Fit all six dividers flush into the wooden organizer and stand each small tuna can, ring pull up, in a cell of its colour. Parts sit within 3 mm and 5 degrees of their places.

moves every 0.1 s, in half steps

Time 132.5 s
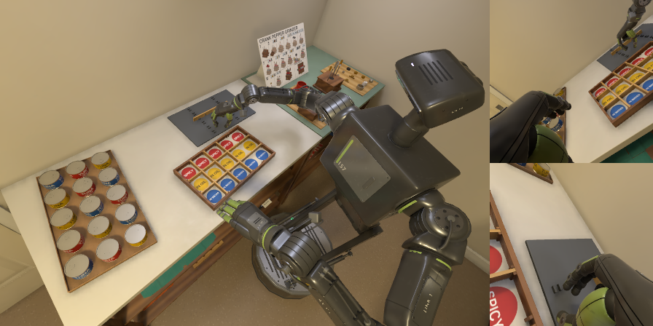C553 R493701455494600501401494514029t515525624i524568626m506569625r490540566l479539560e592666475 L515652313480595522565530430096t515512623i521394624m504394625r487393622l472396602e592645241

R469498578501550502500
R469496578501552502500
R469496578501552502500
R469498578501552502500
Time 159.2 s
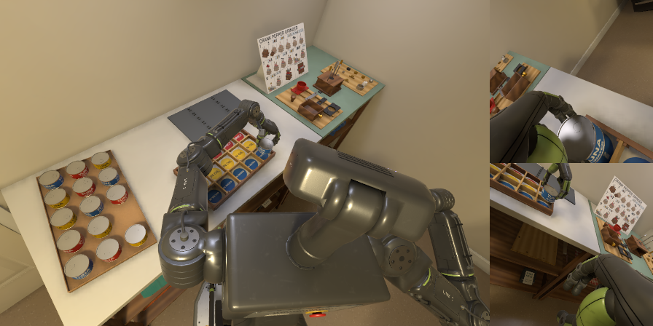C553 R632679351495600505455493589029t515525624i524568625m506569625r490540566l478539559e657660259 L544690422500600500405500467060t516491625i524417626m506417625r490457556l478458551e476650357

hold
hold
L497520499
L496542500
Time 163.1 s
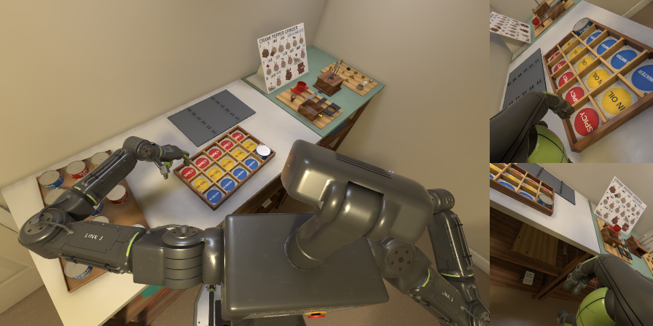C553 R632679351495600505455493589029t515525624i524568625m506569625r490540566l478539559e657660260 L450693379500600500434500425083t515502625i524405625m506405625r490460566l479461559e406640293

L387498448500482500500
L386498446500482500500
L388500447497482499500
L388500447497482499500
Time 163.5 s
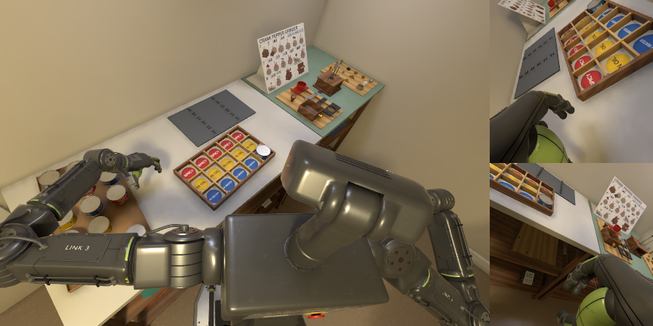C553 R632679351495600505455493589029t515525624i524568625m506569625r490540566l478539559e657660260 L426693367500600500445500416083t515502625i524405625m506405625r490460566l479461559e404623278

L395502450500484500500
L408508456500486500500
L425510467500488500500
L449514476500490500500
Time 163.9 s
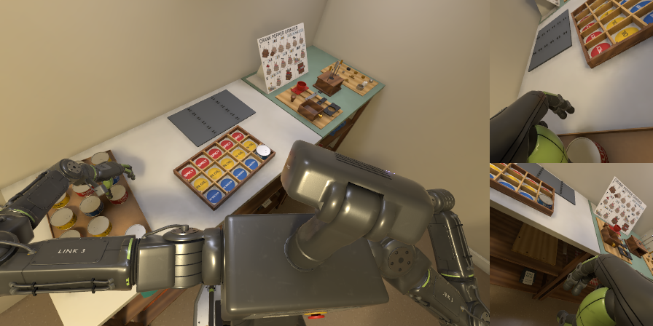C553 R632679351495600505455493589029t515525624i524568625m506569625r490540566l478539559e657660260 L405694358501600500455501411083t515502625i524405625m506405625r490460566l479461559e405615272

L470512485
L488504495498498501500
hold
hold
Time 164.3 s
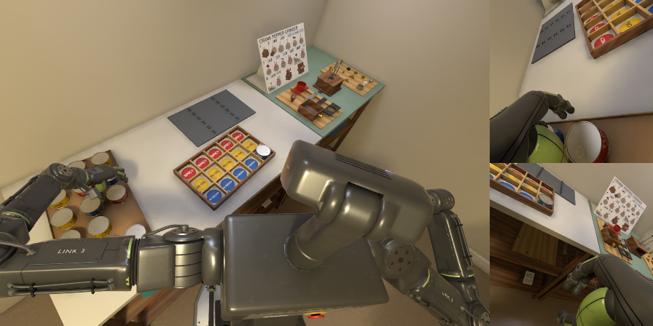C553 R632679351495600505455493589029t515525624i524568625m506569625r490540566l478539559e657660260 L401696356500600500457500410083t515502625i524405625m506405625r490460566l479461559e405615271

L503500501
hold
hold
L504500502
L505500504
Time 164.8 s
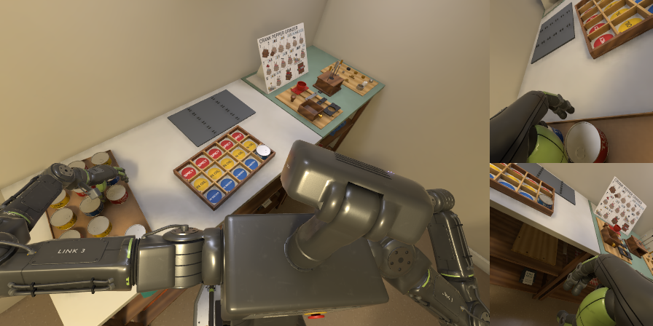C553 R632679351495600505455493589029t515525624i524568625m506569625r490540566l478539559e657660260 L402696356500600500457500410083t515502625i524405625m506405625r490460566l479461559e405615271

L502500503
hold
hold
L496510500t500499500i500502500m500503500
L491520501t500496500i500505500m500505500
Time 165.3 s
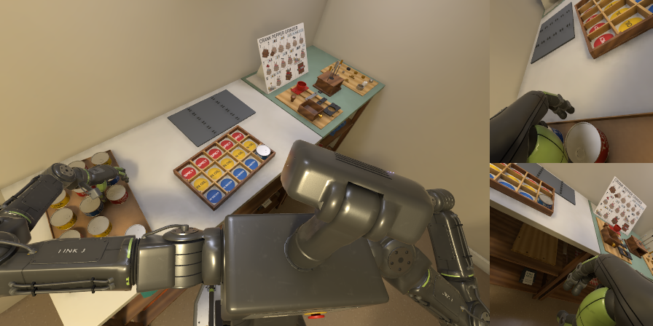C553 R632679351495600505455493589029t515525624i524568625m506569625r490540566l478539559e657660260 L401697357500600500457500410082t515502625i524405625m506405625r490460566l479461559e405616272

L494528501m500505500
L498530501t499496500i500505500m500505500
L500520500t499497500i500505500m500505500
Lt500497500i500505500m500505500
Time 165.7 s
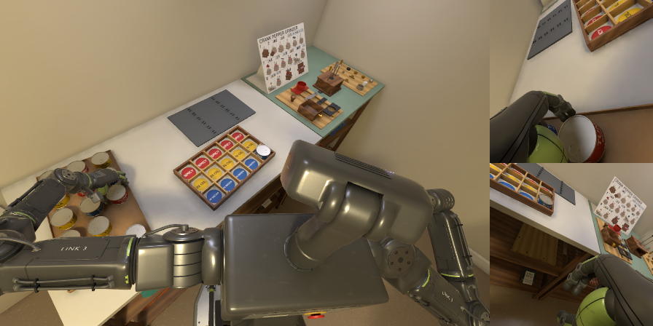C553 R632679351495600505455493589029t515525624i524568625m506569625r490540566l478539559e657660260 L400703357500600500457500410071t515497625i524411625m506412625r490460566l479461559e404619274

Lt500497500i500505500m500505500
Lt500497500i500505500m500505500
Lt500497500i500505500m500505500
Lt500497500i500505500m500505500
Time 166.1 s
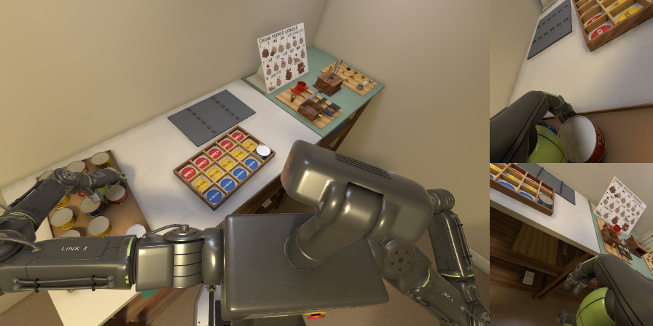C553 R632679351495600505455493589029t515525624i524568625m506569625r490540566l478539559e657660260 L400703357500600500457500410063t515494625i524417625m506417625r490460566l479461559e404619274

Lt500501500i499500500m500500501
Lt500494500i499503500m500502500l500500499
Lt500486500i499505500m500505499r500500497l501500498
Lt501481499i499508499m500508498l501500497
Li500508499r500500497
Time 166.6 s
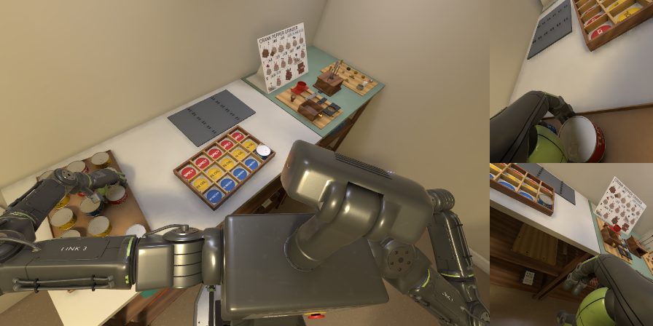C553 R632679351495600505455493589029t515525624i524568625m506569625r490540566l478539559e657660260 L400703357500600500457500410060t515493625i524418625m506419625r490460563l479461558e404619274

Lt501482498i500510499m500509498r500500497l501499497
Lr500500497
L501496502i499510499l500500498
Lr500500497l500500498
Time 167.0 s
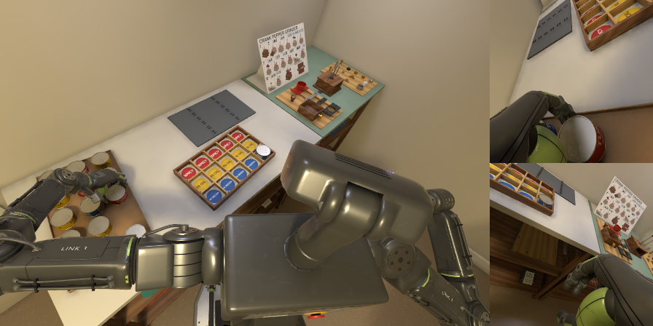C553 R632679351495600505455493589029t515525624i524568625m506569625r490540566l478539559e657660260 L400703357500600500457500410059t515493624i524418625m506419625r490460560l479461554e404619274

hold
hold
L504484502t501482499r500499498l500499498
L508466507
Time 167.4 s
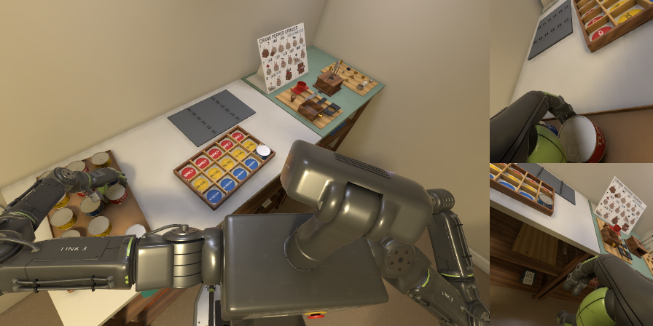C553 R632679351495600505455493589029t515525624i524568625m506569625r490540566l478539559e657660260 L401701357500600500457500410059t515493624i524418625m506419625r491459558l479460552e404618273

L522448518
L539438531r499499499l500499499
L561440550500498500500
L582450566500494500500
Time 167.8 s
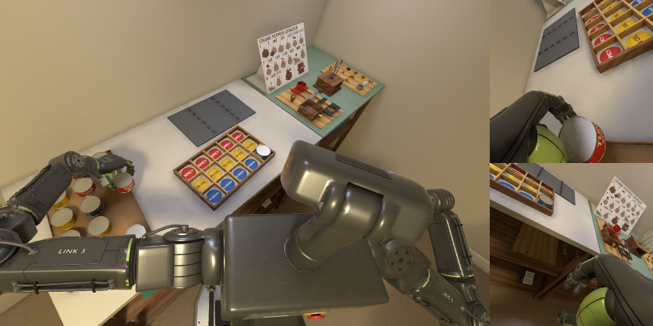C553 R632679351495600505455493589029t515525624i524568625m506569625r490540566l478539559e657660260 L411689365500600500458500409059t515493624i524418625m506419625r490458556l478459551e404617273

L595472577500492500500r500498499l500499500
L599488584500488500500
L599496584500488500500e504590574
L602498584503488501500e513580587
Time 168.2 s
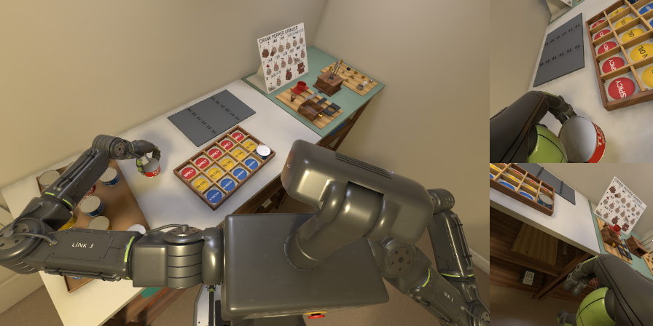C553 R632679351495600505455493589029t515525624i524568625m506569625r490540566l478539559e657660260 L432687382501600499465500407059t515493624i524418625m506419625r490457556l478458551e404633285

L604498583503488501500e525578594
L603498582501488502500e536574602
L600498581501488502500e546564603
L602498580500488500500e555548607
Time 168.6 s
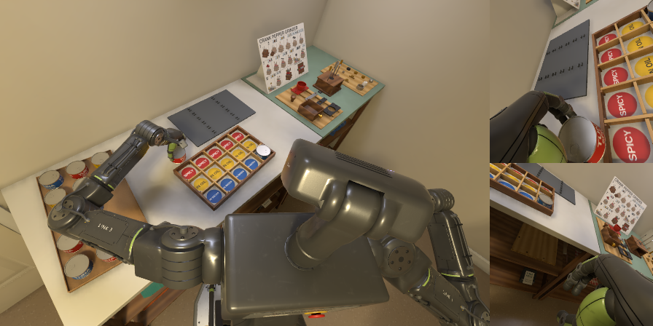C553 R632679351495600505455493589029t515525624i524568625m506569625r490540566l478539559e657660259 L454687400500600500473500404059t515493624i524418625m506419625r490457556l478458551e411648307

L601500578500488500500
L602498580503488501500
L601498578503490501500
L601498578503490501500
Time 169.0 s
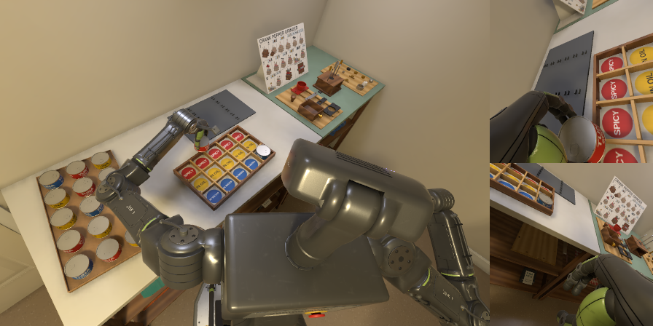C553 R632679351495600505455493589029t515525624i524568625m506569625r490540566l478539559e657660259 L476687418500600500481500402059t515493624i524418625m506419625r490457556l478458551e427655329

L601498578500490500500
L601500578500490500500
L601500578503488501500
L597500576503488501500
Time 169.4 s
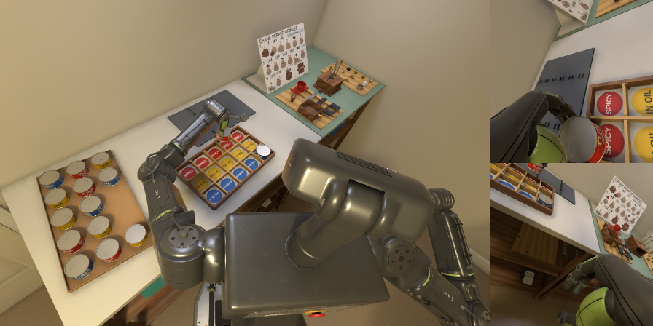C553 R632679351495600505455493589029t515525624i524568625m506569625r490540566l478539559e657660259 L498687435500600500489500401059t515493624i524418625m506419625r490457556l478458551e449655347

L587506567502490499500
L572510557502492499500
L552514542
L534512527503496501500
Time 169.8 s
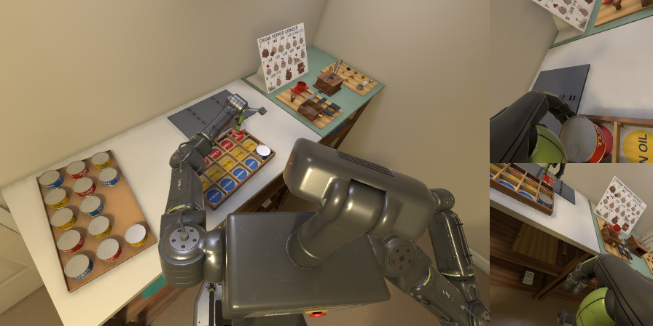C553 R632679351495600505455493589029t515525624i524568625m506569625r490540566l478539559e657660259 L513689447500600500494500400059t515493624i524418625m506419625r490457556l478458551e471650356

L514508513
hold
L495498499500500500500
hold
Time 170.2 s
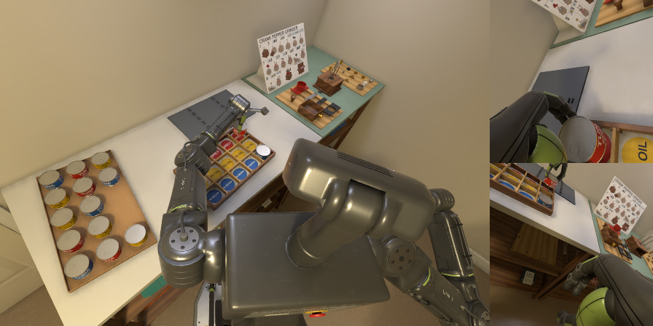C553 R632679351495600505455493589029t515525624i524568625m506569625r490540566l478539559e657660259 L514690448500600500495500400059t515493624i524418625m506419625r490457556l478458551e475649357

hold
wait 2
L497498495
hold
L495498496
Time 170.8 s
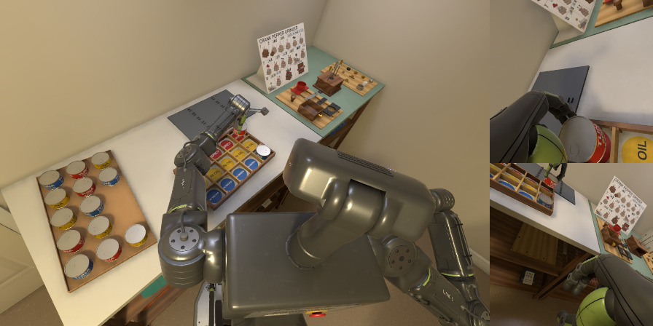C553 R632679351495600505455493589029t515525624i524568625m506569625r490540566l478539559e657660259 L514690448500600500495500400059t515493624i524418625m506419625r490457556l478458551e475649357

hold
hold
hold
L497516499
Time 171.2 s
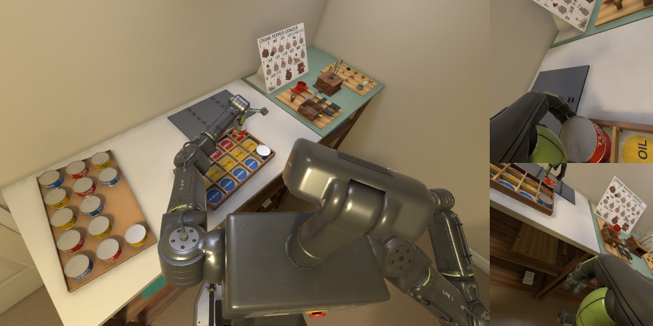C553 R632679351495600505455493589029t515525624i524568625m506569625r490540566l478539559e657660259 L514691448500600500495500400059t515493624i524418625m506419625r490457556l478458551e474649357

L497536502
L497544502
L497536499
L498528497
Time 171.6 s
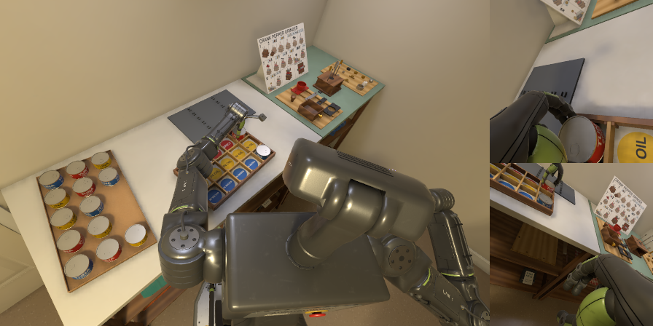C553 R632679351495600505455493589029t515525624i524568625m506569625r490540566l478539559e657660259 L513700448500600500495500400059t515493624i524418625m506419625r490457556l478458551e476652356

L498518497
L499508498
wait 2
Lt501486500i500507500m500507499
Lt500495500i500502500m500502500
Lt500501500i500499500m500499500
